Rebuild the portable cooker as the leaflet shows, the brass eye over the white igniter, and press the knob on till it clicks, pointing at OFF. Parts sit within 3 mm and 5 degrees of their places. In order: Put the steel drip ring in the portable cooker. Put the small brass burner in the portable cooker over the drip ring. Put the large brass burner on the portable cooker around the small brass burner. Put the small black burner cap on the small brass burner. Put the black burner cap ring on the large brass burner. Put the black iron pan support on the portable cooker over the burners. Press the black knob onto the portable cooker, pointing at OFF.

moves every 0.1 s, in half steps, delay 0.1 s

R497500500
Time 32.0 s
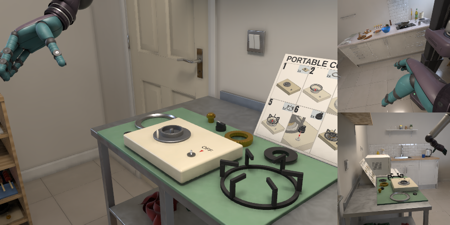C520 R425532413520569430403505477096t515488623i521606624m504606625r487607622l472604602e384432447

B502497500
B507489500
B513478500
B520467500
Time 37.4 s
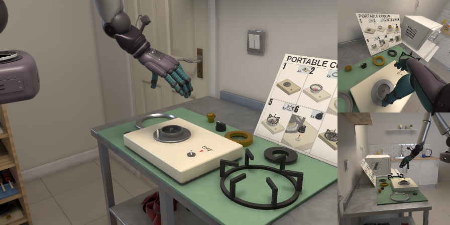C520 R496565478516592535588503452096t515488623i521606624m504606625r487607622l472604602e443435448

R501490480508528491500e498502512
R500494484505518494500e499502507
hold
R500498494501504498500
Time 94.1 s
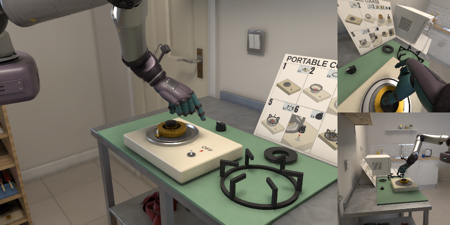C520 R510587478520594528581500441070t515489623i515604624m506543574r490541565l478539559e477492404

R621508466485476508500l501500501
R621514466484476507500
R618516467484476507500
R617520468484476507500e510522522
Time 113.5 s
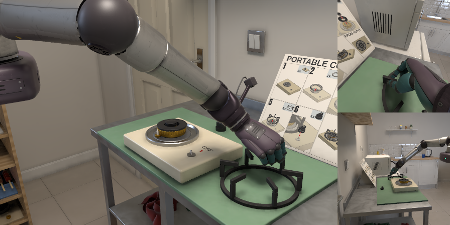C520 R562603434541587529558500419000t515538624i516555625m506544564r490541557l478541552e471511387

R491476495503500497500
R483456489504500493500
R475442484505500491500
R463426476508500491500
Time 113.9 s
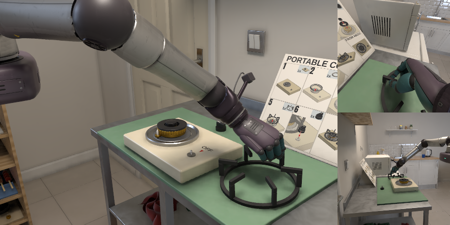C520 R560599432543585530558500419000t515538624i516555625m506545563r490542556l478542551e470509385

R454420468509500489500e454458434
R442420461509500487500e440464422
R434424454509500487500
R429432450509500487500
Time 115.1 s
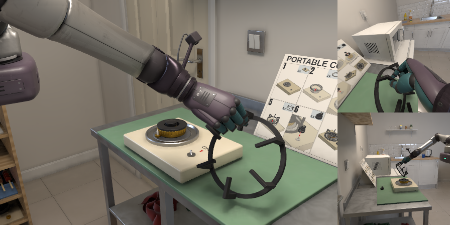C520 R534567414558571541558500419000t512538623i516554625m506545563r490542556l478542551e438491355

R475430523500492500500
R464438535500490500500e479452503
R454450545500488500500
R443466557500484500500
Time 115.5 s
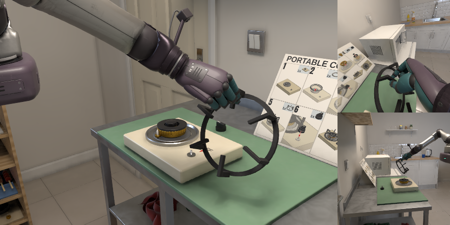C520 R529556419555571544562500422000t513538623i516554625m506545563r490543556l478542551e434480356

R436480566500480500500t508526488i505474487
R428490575500476500500e496496502
R420494581500474500500e498506499
R416496586500474500500
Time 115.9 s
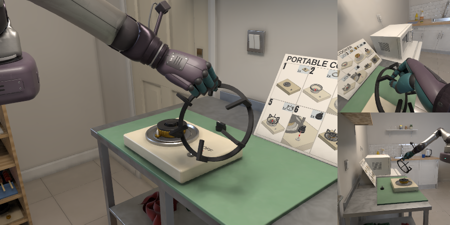C520 R517553431549571550572500430000t513538623i517555625m506545563r490543556l478542551e432477356

R416496586500474500500
R418498587500474500500
R417498585500474500500e528512513
R422500578500476500500
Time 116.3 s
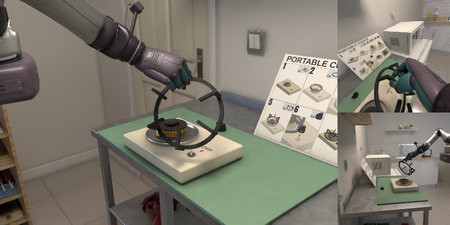C520 R502553447540571557582500443000t513538623i517555625m506545563r490543556l478542551e435478357

R430502572500478500500
R442510561500482500500t509525488
R450518552500484500500
R459526539500488500500e535546514
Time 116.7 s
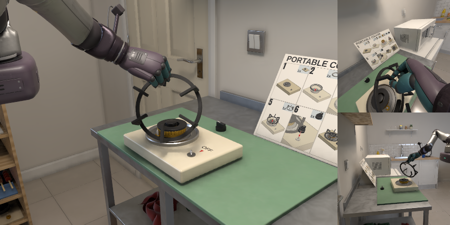C520 R490554460533571562589500454000t514538623i517555625m506545563r490543556l478542551e442481360

R468530531500490500500e531550510
R479528519e523542510
R488524511e518530507
R498516514499498502500e523520517
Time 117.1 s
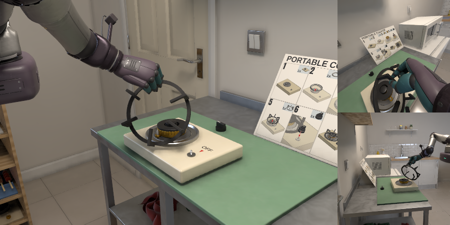C520 R485560466529571564591500458000t515538623i517555625m506545563r490543556l478542551e448489362

R508512525496498502500e534512531
R518512544493500502500e557512554
R523518562490500505500e571514577
R530526576488500505500e581516593
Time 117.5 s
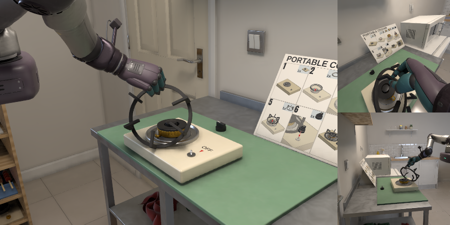C520 R488563471528573562591500459000t515538623i517555625m506545563r490543556l478542551e455493367

R533538581486500507500
R532548580485500505500
R530556576485500505500
R525560563488500505500
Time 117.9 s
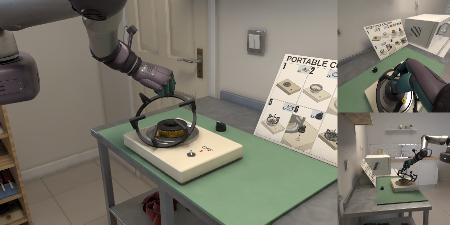C520 R494571486525579556591500459000t516538623i517555625m506545563r490543556l478542551e469497385

R521556552489500504500
R513544537492500503500
R508532525495500503500e513528534
hold
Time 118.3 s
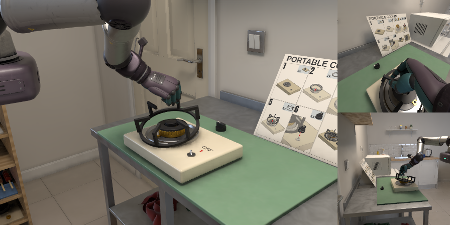C520 R498581494523584550591500459000t516538623i517555625m506545563r490543556l478542551e476502400

hold
hold
R504508501500502500500
R510520503499506502500
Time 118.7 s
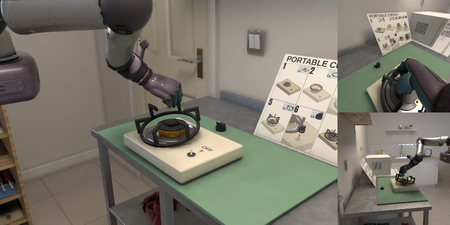C520 R498583495522584549591500459000t516538624i517555625m506545563r490543556l478542551e477505401

R513526506497506500500
R510526506497506500500
R508524506497504500500
R505524507497502503500
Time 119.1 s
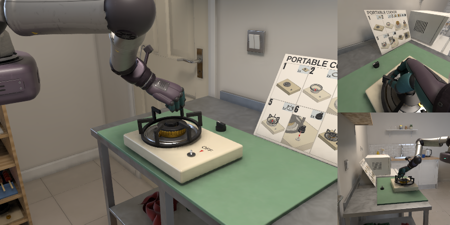C520 R501588497523585547590500456000t517538624i517555625m506545563r490543556l478542551e478507405

R503520505497500503500
R500516506496500502500t504525489
R500508503
hold
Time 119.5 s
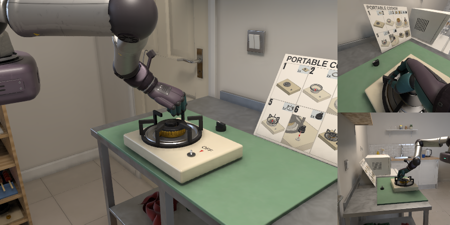C520 R502592498523587545589500455000t517538624i517555625m506545563r490543556l478542551e479509408

hold
Rt503520492i504480491
Rt501507498i501493498
Rt500499500i500501500
Rt500497500i500503500
Rt500495500i500505500
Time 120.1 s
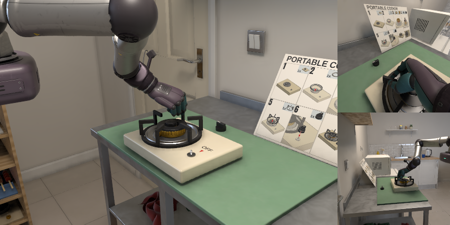C520 R502592498523587544589500455000t517536624i516556626m506545563r490543556l478542551e479509408

Rt499488500i499513499m500499505r500498504l501498503
Rt499490500m500499504r500499504l500499503
Rt499494500i499508500m500499507r500498507l500499504
Ri499502500m500500504l500499502
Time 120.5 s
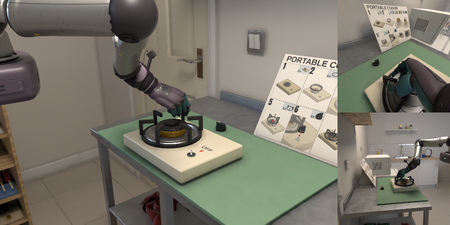C520 R502592498522587544589500455015t516526624i515568625m506544567r490541559l478541554e479509408

Rt499500500m500501504r500500504l501498504
R500500497i500499500m500501503r500500502
Rm500500502r500500502l501499503
Rm500500502
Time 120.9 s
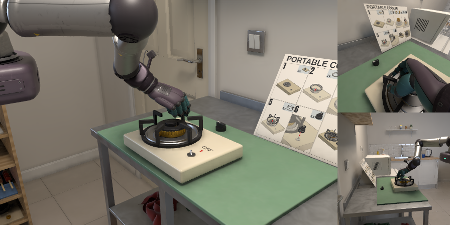C520 R502592498522587544589500455017t515525624i515569625m506544572r490541564l479539558e479509408

Rm500500502r500500502l500500501
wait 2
R498480499m500500501e498496493
R503464500t500493500i500507500
R517452504503498500500t500489500i500511500
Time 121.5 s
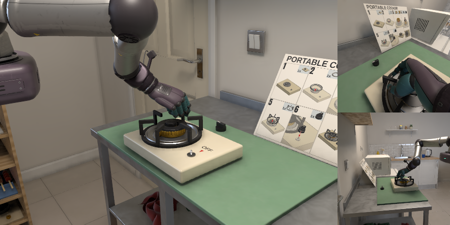C520 R502592498522587544589500455016t515525624i515569625m506544574r490540566l479539559e479509408

R538454511504494498500i500509500
R567474520505490497500
R586498529508486497500e500500497
R596524532508486497500
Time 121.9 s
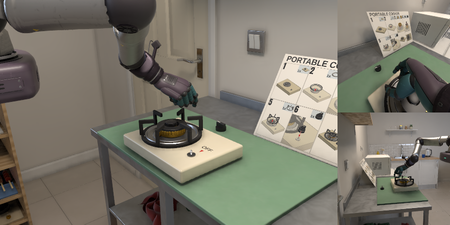C520 R508584500522586547591500458032t515515624i515579625m506544574r490540566l479539559e479504406

R596538532508486497500
R591550533508486497500e503544518
R582558530508488497500
R566560527507490498500
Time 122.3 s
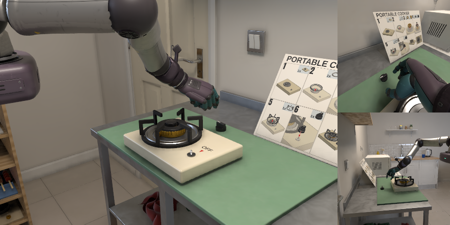C520 R526590506519583553594500466032t515514624i515579625m506544574r490540566l479539559e479508408

R550558524505492497500
R533552520
R517544514
R506528508
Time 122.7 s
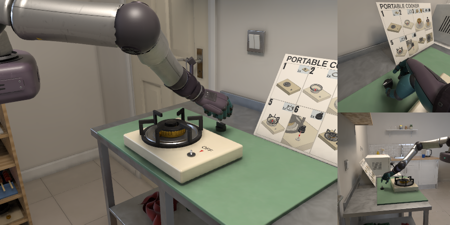C520 R536601511517581556596500471032t515514624i515579625m506544574r490540566l479539559e479517414

hold
hold
hold
R500508503
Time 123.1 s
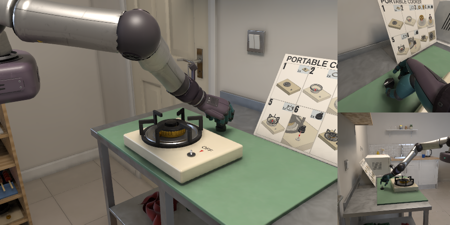C520 R537604512517581556596500471032t515514624i515579625m506544574r490540566l479539559e479519416

R503518508
R502524510e499526517
R501524508e497528513
R500522506
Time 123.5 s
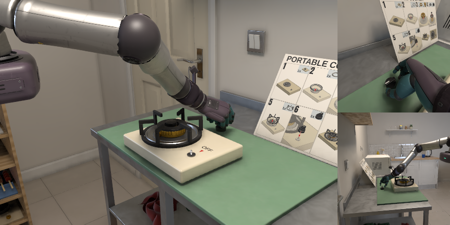C520 R538608514517581556596500471032t515514624i515579625m506544574r490540566l479539559e479522418

R500522503t500506500i500495500
R500522503
R500520503i500495500
Rt500504500i500495500
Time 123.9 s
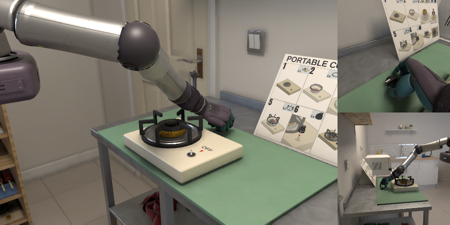C520 R538612514517581556596500471026t515519624i515575625m506544574r490540566l479539559e479526419

Ri500495500
Rt500503500i500495500
Rt500503500i500495500
Ri500497500r500500499
Rt501510498i501490497m500500498r500500497l500501499
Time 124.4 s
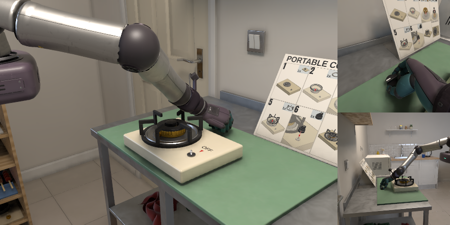C520 R538613515517581556596500471021t515521624i515570626m506544574r490540566l479539559e478527420

Rt501517496i502484495m500500497l501500497
Rt501518496i502483495m500500497r500500497l501501497
Rt501519495i502482495m500500497r500500497
R498496499m500500497l500500498
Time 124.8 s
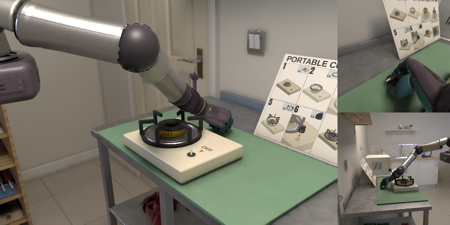C520 R538613515517581556596500471019t515523624i515568625m507544571r490540563l479540556e478527420

R497486497m500500497r500500497l500500498
R497470495m500500497l500500498
R493452489500506500500t502518496m500500497r500500497l500501498
R488438480502512501500
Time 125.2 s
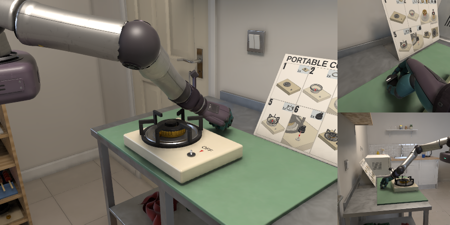C520 R538610514517581556596500471018t515523624i515569625m507544568r491540560l479540554e479525419

R482428466500522500500i503482495m500500497r499501497l500501498e503464471
R473426451500532500500e500468463
R467432443500538500500
R465438436500542500500m500501498r500501499l500501499
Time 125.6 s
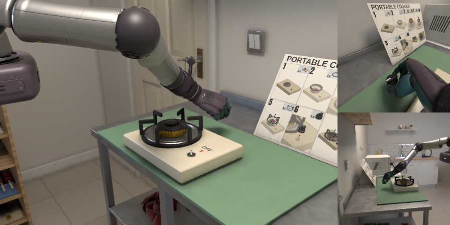C520 R535598508526581553590500457018t515523624i515569625m507544564r490541557l478541552e479518414

R465448433500544500500
R464454435500544500500
R464462435500544500500
R465464436500544500500e496502486
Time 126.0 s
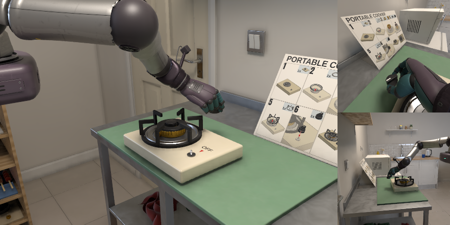C520 R529588496539580545575500434019t515523624i515569625m507545563r490542556l478542551e479514409

R466468435500544500500
R466474435499544502500
R466478435499544502500
R465480436500544500500
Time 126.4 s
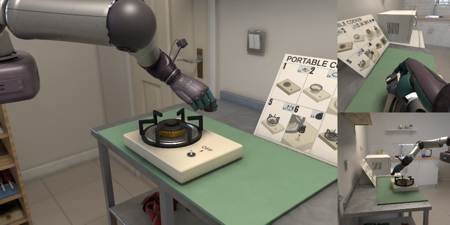C520 R524583483549581533555500417019t515523624i515569625m507545563r490542556l478542551e478514406

R465482436498544499500
R465486436500544500500e498504499
R468492436500546500500e503480503
R468494436500546500500e505466507
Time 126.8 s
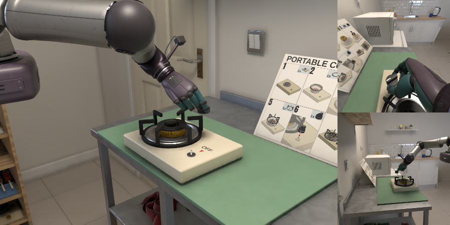C520 R518580471556580519531500405019t515523624i515569625m507545563r490542556l478542551e478514404

R468498436499544502500e505458512
R465506436499544502500e505456512
R468514436500544500500e507460514
R470526437500544500500
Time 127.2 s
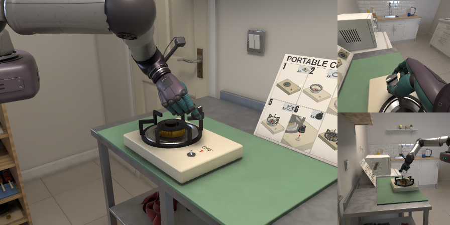C520 R512580459559581502504500400019t515523624i515569625m507545563r490542556l478542551e478507405

R471540444499540502500
R475556452499534502500
R483562467500522500500
R490558481500512500500
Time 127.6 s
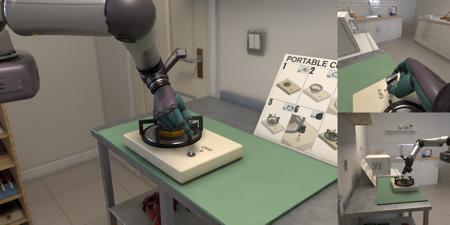C520 R508588449558581488480500402019t515523624i515569625m507545563r490542556l478542551e478509405

R495544490t501518495r500501499
R497528497500502500500
Re519402579
R497504500
